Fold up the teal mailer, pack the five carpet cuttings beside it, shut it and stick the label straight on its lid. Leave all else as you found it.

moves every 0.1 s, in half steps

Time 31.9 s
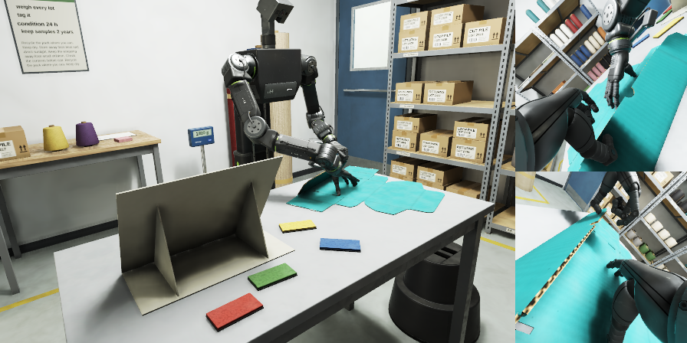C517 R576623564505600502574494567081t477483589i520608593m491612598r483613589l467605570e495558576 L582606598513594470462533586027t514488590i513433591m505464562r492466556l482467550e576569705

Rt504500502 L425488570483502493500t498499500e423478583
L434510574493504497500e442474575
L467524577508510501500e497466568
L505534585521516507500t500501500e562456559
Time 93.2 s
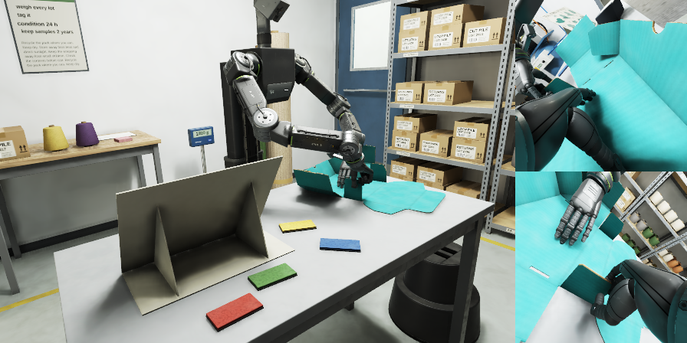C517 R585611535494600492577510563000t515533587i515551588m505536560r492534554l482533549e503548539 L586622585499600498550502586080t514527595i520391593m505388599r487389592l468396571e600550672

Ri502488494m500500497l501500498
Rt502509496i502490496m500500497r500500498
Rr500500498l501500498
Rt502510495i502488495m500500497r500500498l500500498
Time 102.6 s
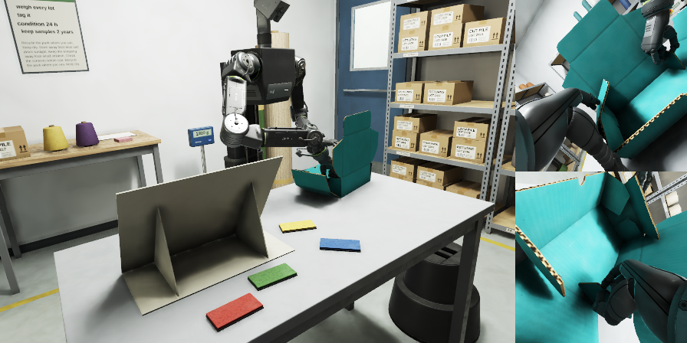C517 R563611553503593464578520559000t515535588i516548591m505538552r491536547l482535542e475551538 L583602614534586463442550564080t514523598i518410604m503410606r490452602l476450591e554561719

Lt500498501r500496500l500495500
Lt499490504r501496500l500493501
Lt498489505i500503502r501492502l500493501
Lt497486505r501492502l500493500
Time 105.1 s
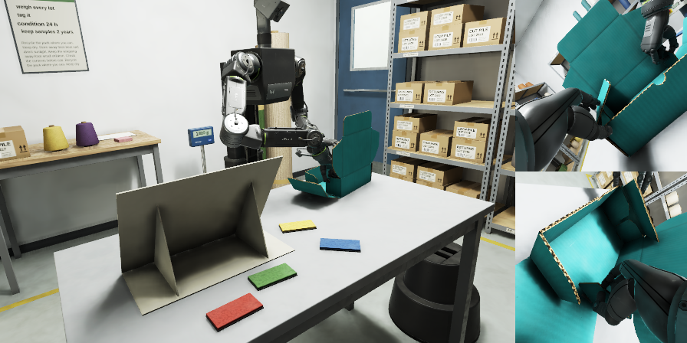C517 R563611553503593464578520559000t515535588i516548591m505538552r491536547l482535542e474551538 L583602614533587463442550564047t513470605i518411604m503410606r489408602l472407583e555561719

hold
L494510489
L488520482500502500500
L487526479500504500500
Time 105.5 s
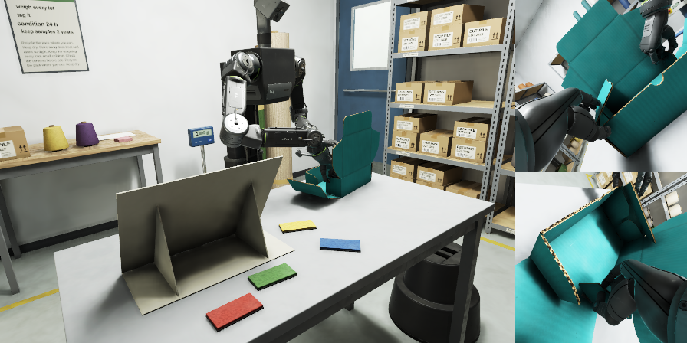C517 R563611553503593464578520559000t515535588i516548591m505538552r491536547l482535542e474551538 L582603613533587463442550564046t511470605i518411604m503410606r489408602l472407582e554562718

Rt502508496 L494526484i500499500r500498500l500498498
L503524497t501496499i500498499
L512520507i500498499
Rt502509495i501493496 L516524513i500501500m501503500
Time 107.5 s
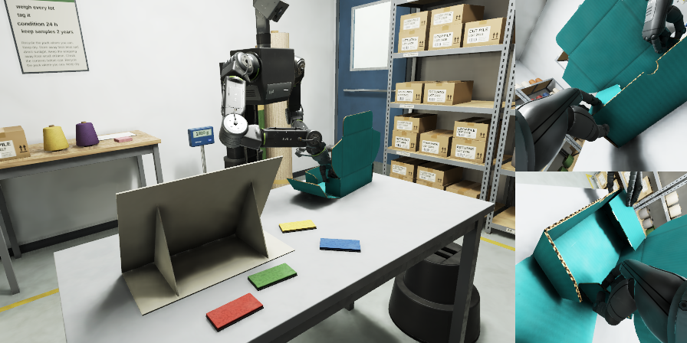C517 R563611553503593464578520559000t515535588i516548591m505538552r491536547l482535542e474551538 L584609613539585466436552557046t511466603i520411604m507403603r487408602l473406582e547564714

L507512505502480505500t503498500r504497498
R501506498 Lt503496499r505498499
L505512504t503494499
Lr501501501
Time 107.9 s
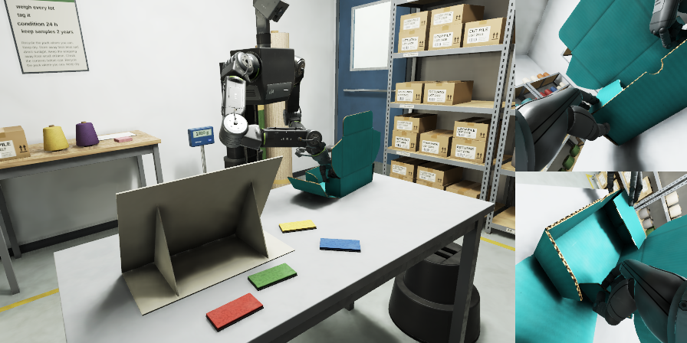C517 R563611553503593464578520559000t515535588i516548591m505538552r491536547l482535542e474551538 L584609613541586468432552552049t513465604i518405602m507401603r492403600l472407582e545565713

Rt502509496
L506510502503498503500
Lt502489495i497502501r496505502
Lt502487493i497501500r496506502
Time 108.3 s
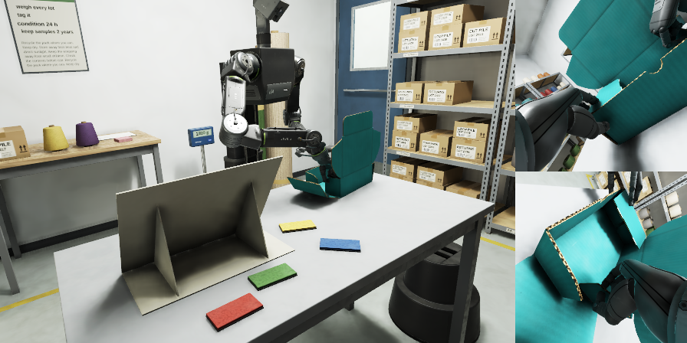C517 R563611553503593464578520559000t515535588i516548591m505538552r491536547l482535542e474551538 L584609614541586469432552552048t513462603i517404601m506400603r489404601l472406582e544565713

Lt501487494i497500500r496507503
Lt500490495m499507502r497508503
Lt499492496r500507502
Lt498493497m499508503r503505501
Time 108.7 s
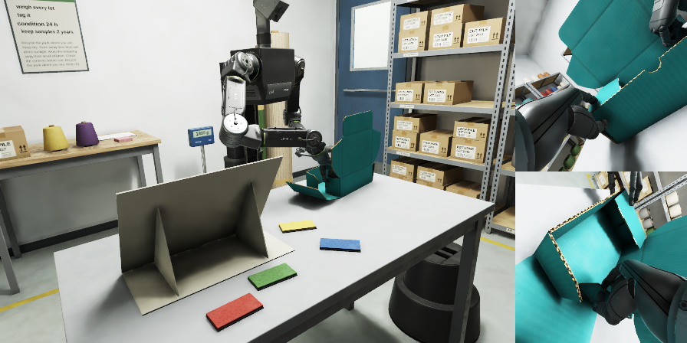C517 R563611553503593464578520559000t515535588i516548591m505538552r491536547l482535542e474551538 L584609614541586469432552552045t513459601i516403600m506399602r485408602l472406582e544565713

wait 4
Rt501506497i501495497
Rt500502499i500498499m500500501
R501504498t500499500i500501500
Rt500498500i500502500
Rt500498500
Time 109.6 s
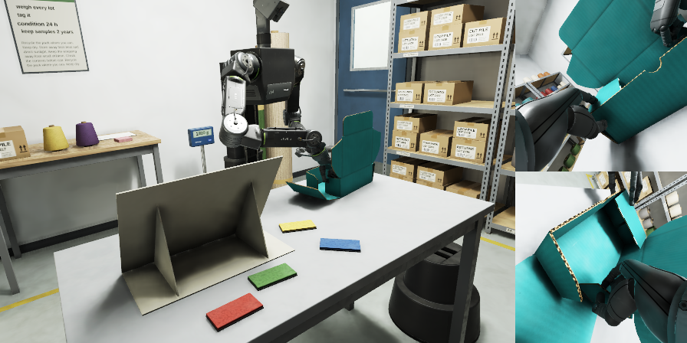C517 R563612553503593464578520559000t514533589i516549591m505539551r491536547l482535542e474551538 L584609614541586469432552552045t512459601i516403600m506399602r486408602l472405581e544565713

Rt500498500i499503500
Rt500493501i499506500m500499503r500500501l500500501
Rt500488502i499509501m500499504r500500503l500498504
R503502499t500487502m500499506r500498505l500499503
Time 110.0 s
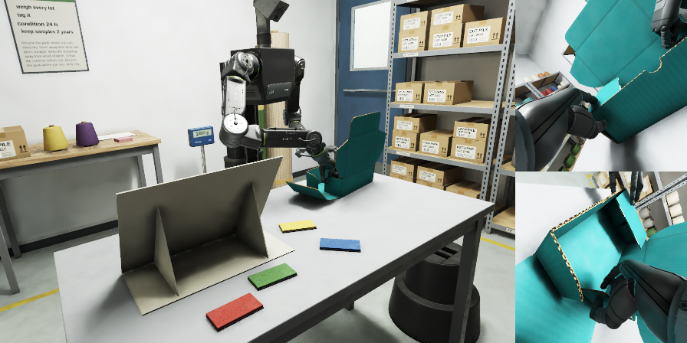C517 R563612552502593464578521559011t514524590i514556591m505538555r491536549l482534545e474551538 L584609614541586469432552552045t511459601i516403600m506398602r486408602l472405581e544565713

Rt500490501m500499508r500499503l501498505
Rt500497500m500500506r500498503
Rt500501500m500500504r500499504l501499503
Rm500500502r500499503
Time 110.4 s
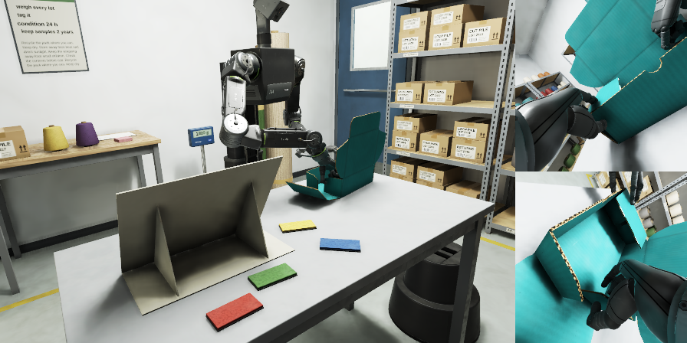C517 R563612552502593464578521559017t514519591i514559592m505537562r492534554l482532549e474551538 L584609614541586469432552552045t511458601i516403600m506398602r486408602l472405581e544565713

Rl500500501
R502498501t500501500r500500501l500500501
hold
hold
R500498500
R500498500
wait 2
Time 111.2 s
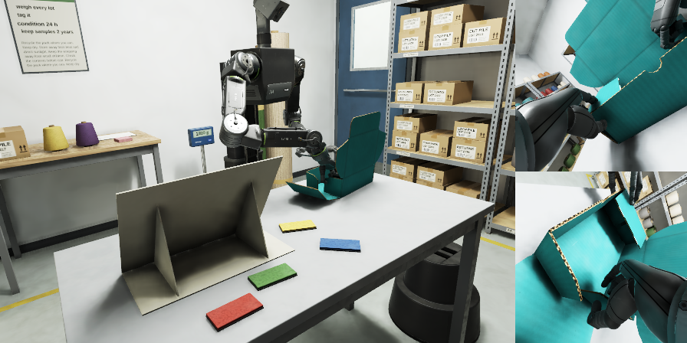C517 R563612552502593464578521559016t514520591i514559592m505537562r492534555l482532550e474551538 L584609614541586469432552552045t511458601i516403600m506398602r486408602l472405581e544565713

hold
hold
R501498503
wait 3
R502468501t499497500i499504500
R500438500t499492500i499508500 L502510501
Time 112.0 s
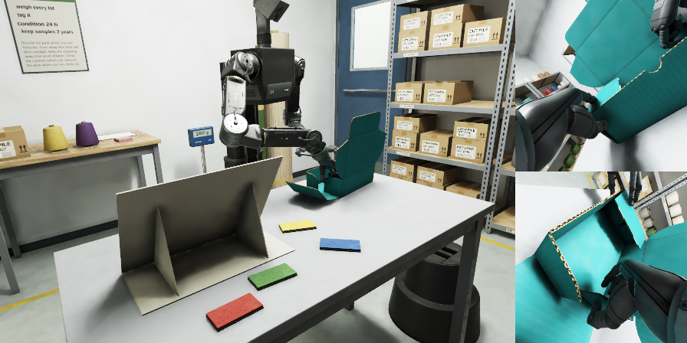C517 R563610553502593464578520559016t514519591i514559592m505537562r492534555l482532550e474551537 L584609614541586469432552552045t511458601i516403600m506398602r486408602l472405581e544565713

R498414499503500499500
R493410495505500498500
R482418486512498497500
R466430477521498496500 L503510499
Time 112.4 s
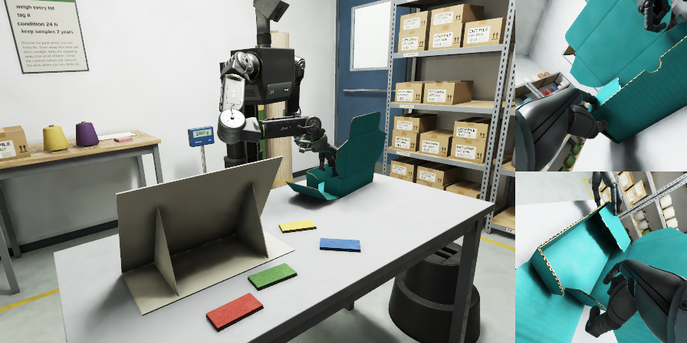C517 R562597552504594466579518559027t513512591i513566592m505537562r492534555l482532550e472546533 L584609614541586469432552552045t511458601i516402600m506398602r486407602l472405581e544565713

R451444466531496494500
R441452460539496490500
R437458454544496488500
R434462450546496489500 Lt502495498i498501501r505498500l500498498
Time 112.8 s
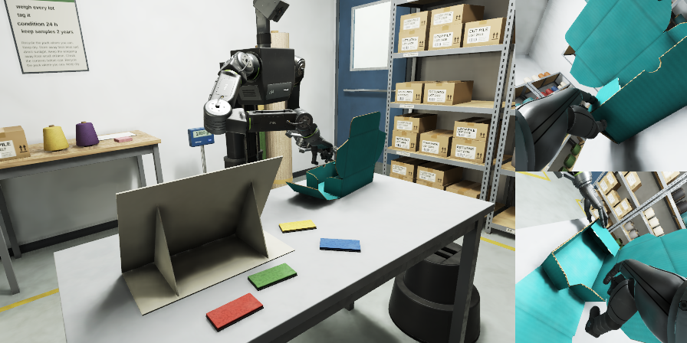C517 R553589547509598484577503563027t513512591i513567592m505537562r492534555l482532550e461536529 L584609614542586469432552552045t511458601i515402600m506398602r486407602l472405581e544565712

R433466448544498488500 L504510502t503495498i497500500
R431474442540498489500 Lt504495498r505498500
R429486437533498490500 Lt504495498i497500500m499506502r505501500l499498498
R423500430527498492500 Lt504495497m499507503
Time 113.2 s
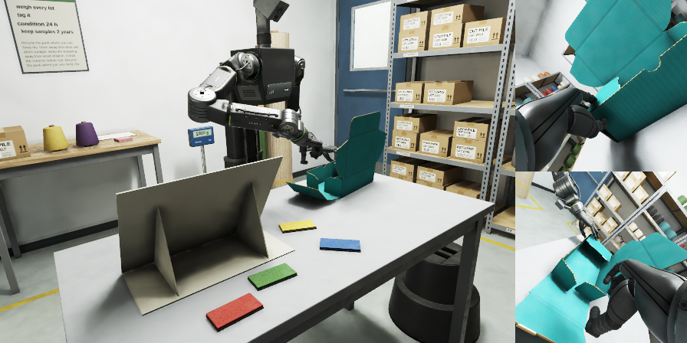C517 R542584539515599506576485563027t513512591i513567592m505537562r492534555l482532550e449525528 L584610614541586469432552552046t513457601i515401599m506397601r488403601l472405581e544565713

R419516424518500493500 Lt504494497r505502500
R415528418511500494500
R412538415
R415540418503500499500
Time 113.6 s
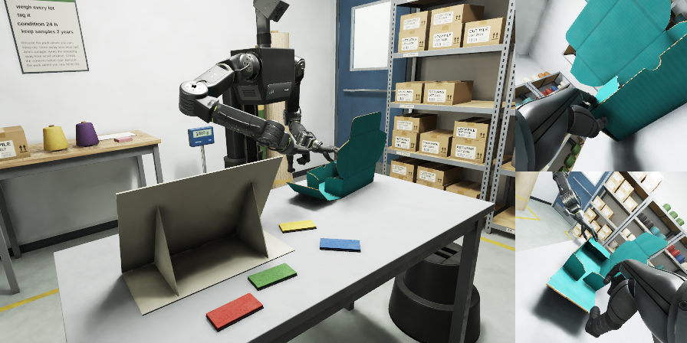C517 R529588527519597515575476562027t513512591i513567592m505537562r492534555l482532550e443520529 L584610614541586469432552552045t515456600i514400599m505396601r490402600l472405581e544565713

R437532438
hold
hold
hold
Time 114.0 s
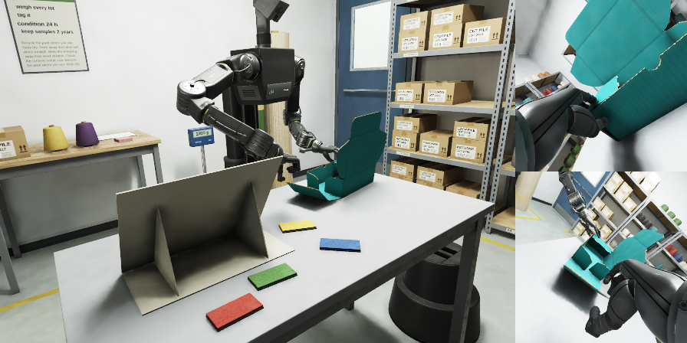C517 R521592520519597515575476562027t513512591i513567592m505537562r492534555l482532550e442520530 L584610614541586469432552552045t515456600i514400599m505395601r491402599l472405581e544565713

R500500500
R500500500500500500500
hold
hold
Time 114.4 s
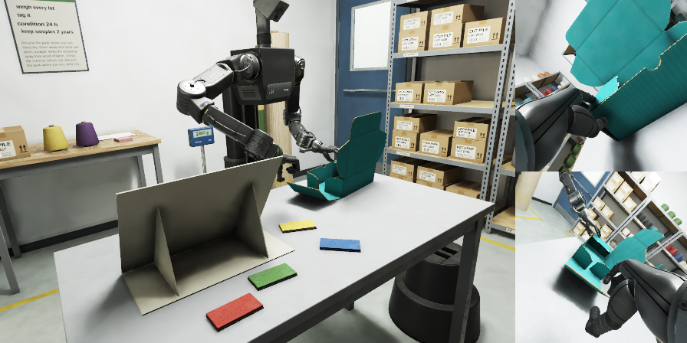C517 R521592519519597515575476562027t513512591i513567592m505537562r492534555l482532550e442520530 L584610614541586469432552552045t515456600i514400599m505395601r491402599l472405580e544565712

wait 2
Rt500499503i500503504m500500503r500500501
Rt501493510i500510511m499501517r500499512l501499503
Rt501485512i502517512m498524537r499509533l501501522
Rt499482509i503516508m498546538r497537545l497520539
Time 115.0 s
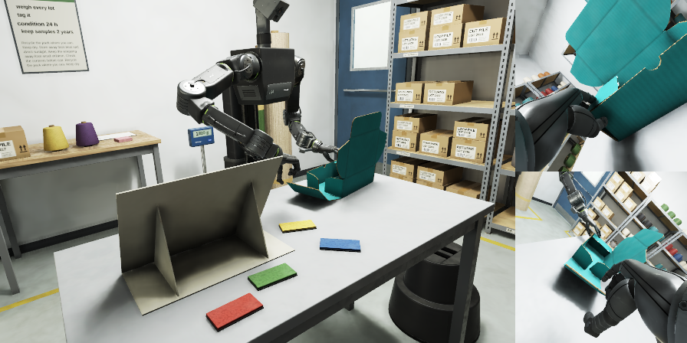C517 R521592519519597515575476562050t514502602i514581604m504546591r491535579l484530563e442520530 L584610614541586469432552552045t515456600i514400599m505395601r491402599l472404580e544565712

Rt500486504i504511502m499545524r498552534l493549533
Rt500491500i503505500m500532507r499543514l492551515
Rt500496500m500515500r500526500l497536498
Rr500512498l500516495
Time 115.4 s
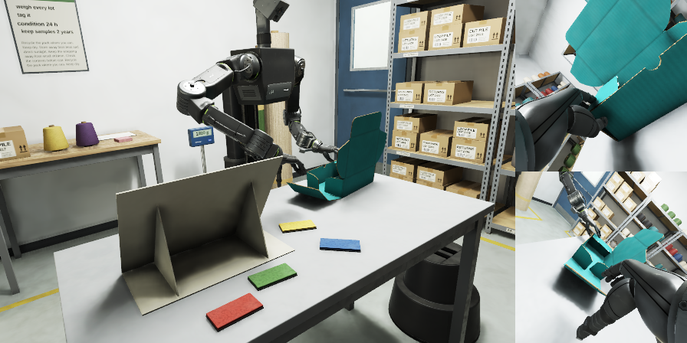C517 R521592519519597515575476562081t513489603i517589604m503588606r489586603l476584588e442520530 L584610614541586469432552552045t515456600i514400599m505395601r491402599l472404580e544565712

hold
R502504501
R501528498501500498500
R502554494503500497500
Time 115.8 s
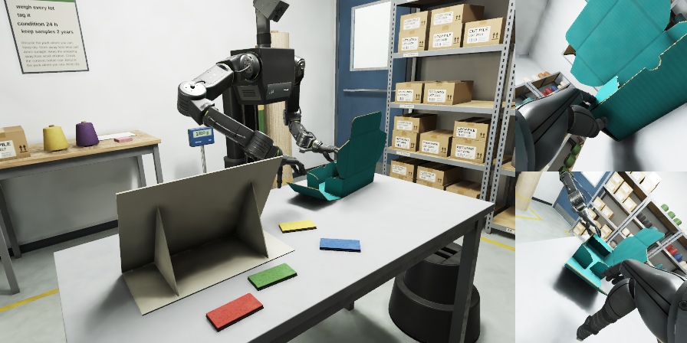C517 R521594519519597516575475562081t513490603i518589604m503589605r489590602l477586587e442521530 L584610614541586469432552552045t515456600i514400599m505395601r491402599l472404580e544565712

R504574495
R507584499503498497500
R516582509
R527576523e538558514
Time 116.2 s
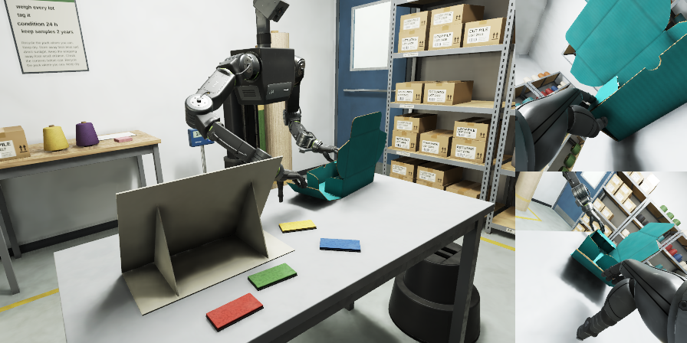C517 R522606519521596518574472562081t513490603i518589604m503589605r489590602l477587587e447532532 L584610614541586469432552552045t515456600i514400599m505395601r491402599l472404580e544565712

R539556536501500498500e530542511
R547530544
R549498549501500498500
R552470551501500498500 Lt499495497i498501500r496507503l499498498
